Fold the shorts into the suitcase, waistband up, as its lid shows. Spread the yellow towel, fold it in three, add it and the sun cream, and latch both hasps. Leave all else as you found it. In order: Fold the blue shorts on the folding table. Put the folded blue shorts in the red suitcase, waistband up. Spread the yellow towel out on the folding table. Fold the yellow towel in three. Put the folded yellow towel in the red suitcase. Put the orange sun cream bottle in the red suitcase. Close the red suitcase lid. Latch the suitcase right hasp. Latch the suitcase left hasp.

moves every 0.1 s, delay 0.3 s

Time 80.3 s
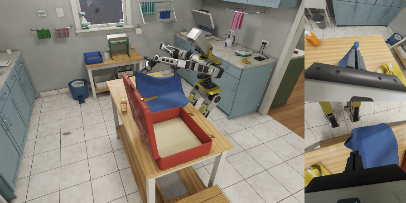C534 R553706668510597477537475410004e526655748 L463681640419559499499500600004e572651608

R505494488 L507493482500497500500
R506495487502500500500 L508494480500497500500
R505496487502500501500 L509494479500497500500
R505497487502500501500 L509495478500497500500
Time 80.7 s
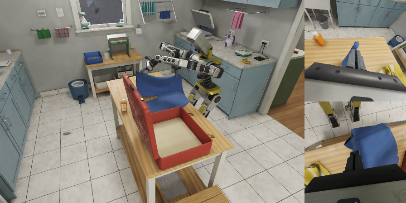C534 R555703663508598480537479410004e525652741 L466678633419558496495500600004e575648603

R506497486 L509497477500496500500
R506497485 L510498476500496500500
R506498485500500500500 L510498475500497500500
R507500484 L511500473500497499500
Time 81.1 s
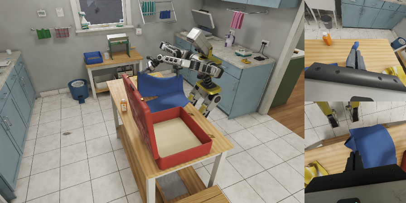C534 R557702658507598483537482409004e525650734 L469676625419558493491500600004e579646598

R507501484e504494482 L511503472500496499500
R507502483499500500500 L511505471499496498500
R507502483 L512506470499496497500
R507504483498500499500 L513509469500496497500e512499486
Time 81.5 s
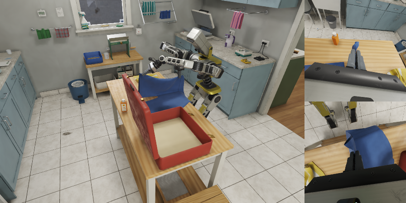C534 R561701650507598484537482409004e526647724 L474675612420559488485500599004e585645589

R507505483498500499500 L513511469500496497500
R507506483 L512512470499496497500
R507507484499500500500 L511514471499496496500
R506509485 L510519474500496496500
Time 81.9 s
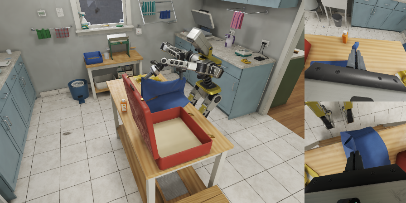C534 R564703643507598482537480409004e527648717 L480679599424562483479501598004e590645582

R505512486 L510522476500496497500
R505515487 L509527477500496497500
R505517488 L509531478500496497500
R505517489 L508531479499496498500
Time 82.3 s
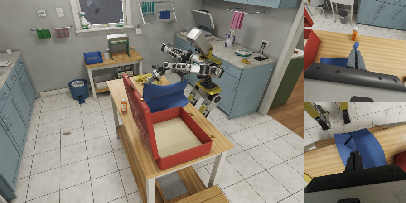C534 R566706637507598481537480409004e529649711 L484685588428566478474503596004e593647578

R505516489 L508529479500496498500
R504515489 L508526480500497497500
R505514489 L508526481500496497500e502507496
R504513490 L507526482500496497500e501506497
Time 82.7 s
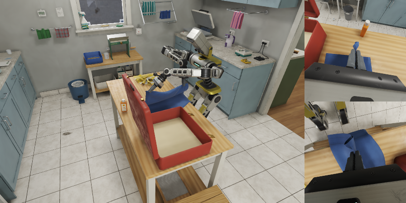C534 R569714631508598481537480409004e530653703 L489699577432569473467505594004e595654573

R504514491 L507524483500496498500
R504513491 L507523484500497498500
R504512491 L506523485500497497500
R503512492 L505521486500497498500
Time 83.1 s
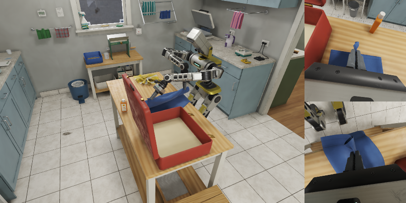C534 R570720626507598481537480409004e531656698 L492711568437572470462506592004e596657571

R503511493 L505520488500497498500
R503510494 L505518489500497498500
R502509494 L504517490500497498500
R502509495 L503516491500497498500
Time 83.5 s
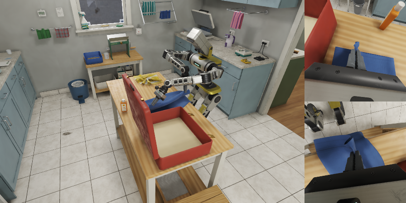C534 R572726622508598481537480409004e532659693 L495721562441574467458507591004e596662570

R502509495 L503515493500498499500
R501507496 L503513493500498499500
R501506497 L503511494500498499500
R501504498 L501507497500499499500
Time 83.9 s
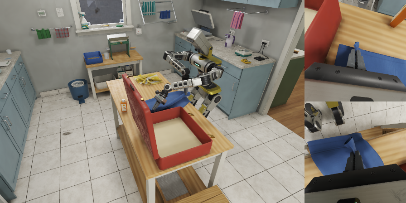C534 R573730620508598481537480409004e534661691 L496728558445576465455508589004e595665570

L500502499
hold
hold
hold
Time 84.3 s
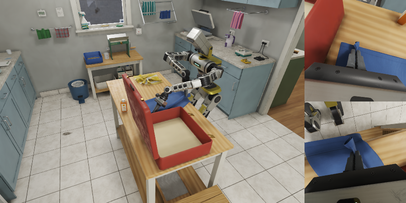C534 R574732619508598481537480410004e534662690 L497732556446576464453509588004e595667570

hold
R501503497 L499504497498500499500
R502506495500500500510 L499507495495500498508
R502506494500500500508 L500507494496500498500
R503503494500500500512 L501505494499500499520
R504501491 L503502492
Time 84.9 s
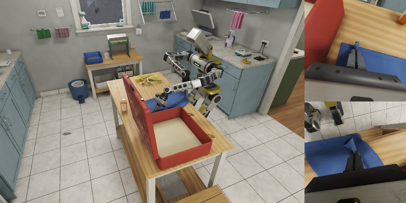C534 R574733618508598481537480409005e535663689 L497733555447576462453511588004e593667571

R505500489499500500510 L504500488500500500504
R506500487497500499500 L505500486
R505500486495500498500 L507500485e506497496
R505499487494500497500e502501497 L506499485
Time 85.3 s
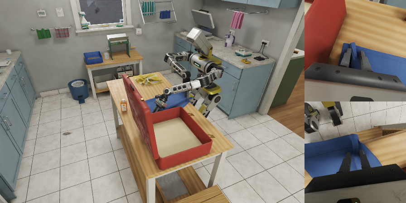C534 R575734614508598481537480409030e537665685 L498735552448576460453514587030e594668570

R505496489495500498500e501499499 L505496487
R503487492497500499500e501495500 L505487493
R502478497498500499500 L506476498
R499469504 L508467502
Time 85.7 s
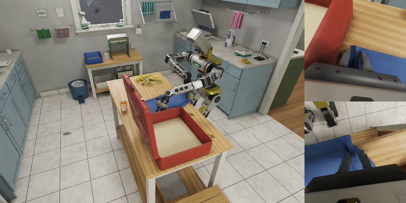C534 R578734609511596474536472411030e538665684 L500734545448576460453514587030e597667568

R496463509 L511463505
R493463517 L514463511
R492468522 L515468513
R494481515 L510481508
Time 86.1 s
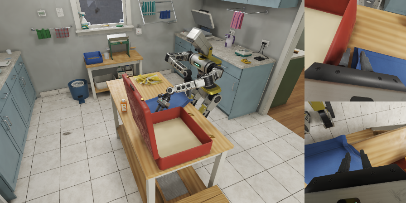C534 R578725608511595472536469412030e537661686 L503725544448576460453514587030e601663566

L503494502
hold
hold
L500500501
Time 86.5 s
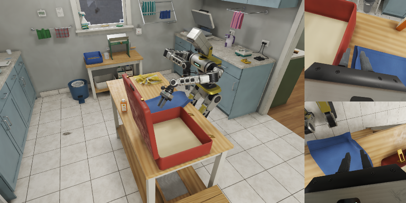C534 R575712615511595471536469412030e534655694 L509712549448576460453514587030e608656564

R500500500
B497500500
B489500500
B477500500
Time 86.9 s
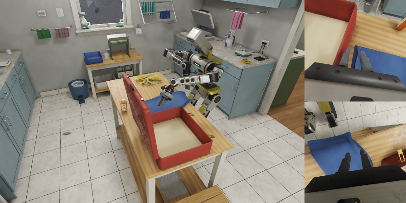C534 R575712615511595472536469412030e534655694 L509712549448576460453514587030e607656564

B464500499
B454500499
B447500499
B441500500
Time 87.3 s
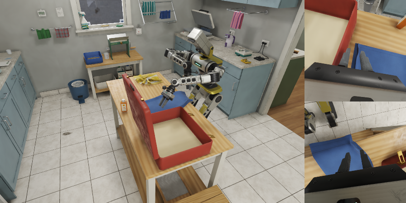C534 R581712618512595472536469412030e542655697 L515712551449576460453514587030e616656568

B438500500
B437500499
B439500499
B444500499
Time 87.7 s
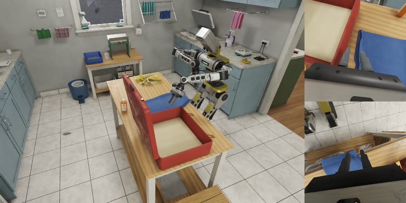C534 R603712628511595472536469412030e566655708 L537712562448576461454514587030e639656578

B450500499
B459500500
B469500500
B481500500
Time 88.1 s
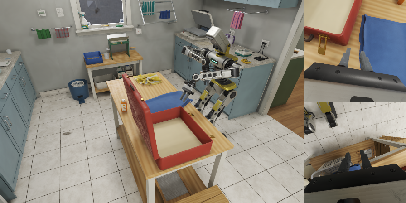C534 R625712637511595472536469412030e584655716 L558712571448576461454514588030e657656586

hold
hold
hold
hold
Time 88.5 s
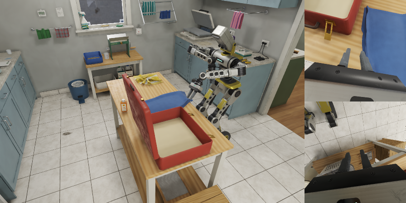C534 R639712643511595472536469412030e598655722 L572712577448576461454514588030e671656592

hold
hold
hold
hold
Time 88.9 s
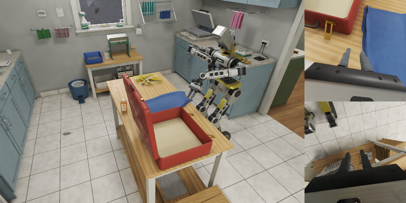C534 R638712643511595472536469412030e597655722 L571712577448576461454514588030e670656592

R502501499500501499500
R505502498499502496500
R509502497498504493500e499502501
R512502496498506491500e499501501
R514503494497507488500e498503502
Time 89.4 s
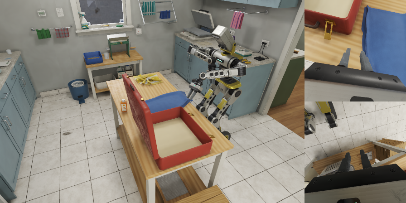C534 R639712643513595471534468411030e597656722 L571712577448576461454514588030e670656592

R517503493497509485500e497505502
R519502492497511482500e497506502
R521501491497513479500e496508503
R521499490497515477500e496509503
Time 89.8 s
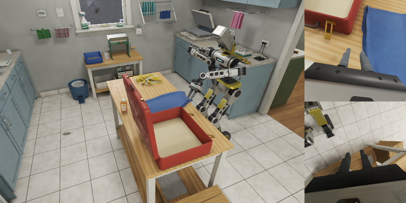C534 R646714640526590465517460410030e596657722 L571712577448576461454514588030e670656592

R521496489498516475500e496507504
R520493487499518472500e496508504
R516492486500520470500e496511503
R511490485500522468500e495511505
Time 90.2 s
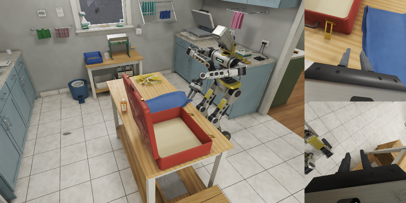C534 R655713636546575454482457412030e595660723 L571712577448576461454514588030e670656592

R506488484501524466500e496511504
R499487484502525465500e495512506
R492488484502525463500e496513505
R484490484502526462500e496513505
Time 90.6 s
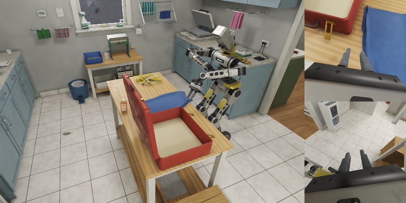C534 R660709629559550436437478425030e593664725 L571712577448576461454514588030e670656592

R475493485503528463500e497513504
R470495489502528462500e497512505
R461501492502529463500e496513507
R456505497501529464500e497513506
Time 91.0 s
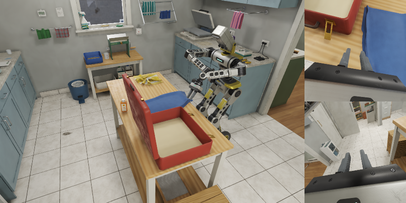C534 R654704622548521415413525457030e591670727 L571712577448576461454514588030e670656592

R452510502501529466500e497512505
R451515507500529468500e498512505
R450519513499529470500e498510505
R451522520498529472500e499510504
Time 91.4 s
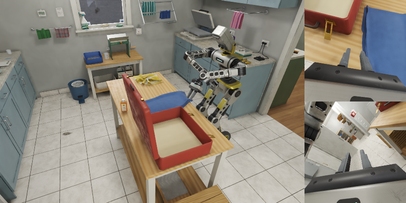C534 R635707621514506401430572494030e590676730 L571712577448576461454514588030e670656592

R453524525497529475500e499511504
R456524529497528479500e499512505
R461524532497526482500e499510505
R465523534496525484500e499507504
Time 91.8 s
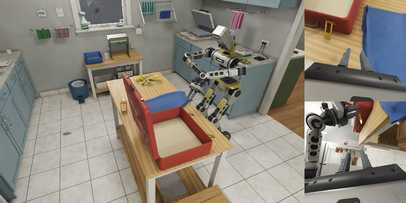C534 R613716629472506404470594515030e589680732 L571712577448576461454514588030e670656592

R470521535496523487500e500507503
R475519534497521490500e500508503
R480515532497519492500e500508503
R484513529498517494500e500506502
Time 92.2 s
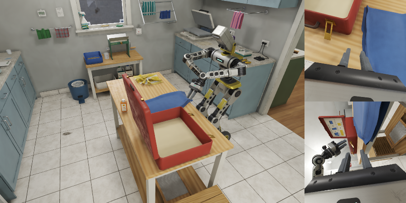C534 R599726642444511418498599515030e589683734 L571712577448576461454514588030e670656592

R487511525498514496500e500505502
R490508521498511497500e500504502
R493505516499508498500e500503502
R496504510500505499500e500502501
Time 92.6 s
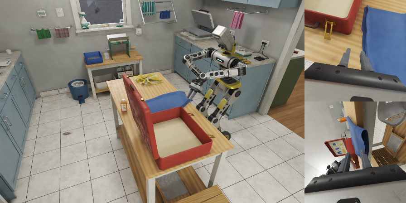C534 R590733657424516437513599509030e589687736 L571712577448576461454514588030e670656592

R498502505500503500500e500500499
hold
hold
hold
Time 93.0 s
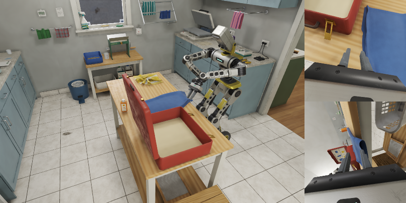C534 R588735662419517444516598507030e589688736 L571712577448576461454514588030e670656592

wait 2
L500502504502501500500
L501506511506503501500
L502510520510506502500e507501496
L502512529514508504500e511503494
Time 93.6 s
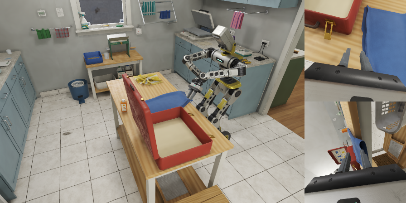C534 R588734662419517444516599507030e589688736 L571712578448576462454513588030e670656592

L503511538518510506500e513504493
L505509545522511508500e516505492
L507502550525510510500e520506491
L509494552528508513500e523509490
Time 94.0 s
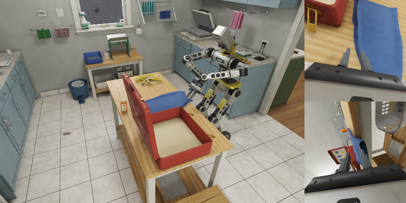C534 R588735662419517444516599507030e589688736 L572717590440579485465492593030e675658589

L510485550530506515500e526510490
L512476544531502517500e527511491
L513469535531497518500e529511492
L514465523531492518500e528512494
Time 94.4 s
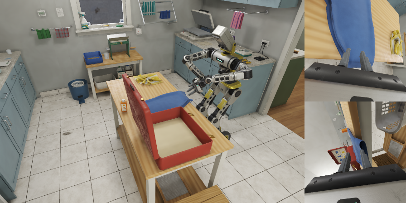C534 R588734662419517444516599507030e589688736 L575716610428567518480455587030e682660586

L514465510529488517500e529511495
L516468498527484514500e530512496
L518475488525481510500e530513497
L520485481522479506500e527513499
